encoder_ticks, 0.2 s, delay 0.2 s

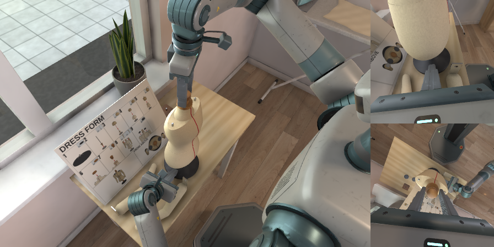R joints 110 16 -78 106 -66 101 -107, 470 2 428, 0 0 -100, -37 93 0, 45. L joints 6 24 -18 121 -116 82 -44, 458 67 29, 13 -75 -65, -99 -17 0, 0. Torso joints 685. Base. Camera 194 383 948, 34 -48 -81, -79 -62 4
3297,2230,1165,3253,1294,3199,826,45,2119,2318,1849,3426,727,2979,1547,0,685,0,0,2048

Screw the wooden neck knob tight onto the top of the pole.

3282,2227,1185,3251,1285,3216,711,5,2119,2316,1843,3419,717,2981,1547,0,685,0,0,2048
